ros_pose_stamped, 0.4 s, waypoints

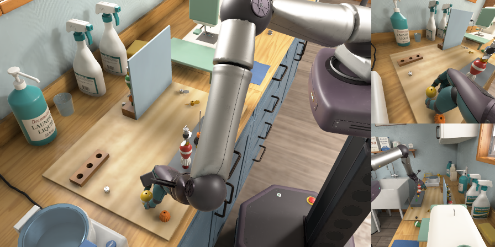R 521 367 922, 47 17 -87, 34 -94 0, 16, tips 15 26 125, 15 69 126, 6 44 75, -10 40 66, -21 39 60. Base. Camera 338 780 1608, 15 -70 -70, -98 -22 0
pose: {position: {x: 0.5207, y: 0.3666, z: 0.9223}, orientation: {x: -0.952, y: -0.167, z: -0.253, w: 0.045}}
gripper: {position: 0.0160}
thumb: {thumb_x: 0.0152, thumb_y: 0.0255, thumb_z: 0.1245}
index: {index_x: 0.0152, index_y: 0.0691, index_z: 0.1259}
middle: {middle_x: 0.0065, middle_y: 0.0439, middle_z: 0.0747}
ring: {ring_x: -0.0097, ring_y: 0.0401, ring_z: 0.0661}
little: {little_x: -0.0214, little_y: 0.0388, little_z: 0.0595}
base: {forward: 0.0000, left: 0.0000, turn_left: 0.000}

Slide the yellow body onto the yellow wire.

pose: {position: {x: 0.5168, y: 0.3665, z: 0.9318}, orientation: {x: -0.952, y: -0.167, z: -0.253, w: 0.045}}
gripper: {position: 0.0000}
thumb: {thumb_x: 0.0162, thumb_y: 0.0331, thumb_z: 0.1224}
index: {index_x: 0.0157, index_y: 0.0625, index_z: 0.1238}
middle: {middle_x: 0.0065, middle_y: 0.0440, middle_z: 0.0706}
ring: {ring_x: -0.0097, ring_y: 0.0401, ring_z: 0.0631}
little: {little_x: -0.0204, little_y: 0.0388, little_z: 0.0565}
base: {forward: -0.0001, left: 0.0001, turn_left: 0.000}
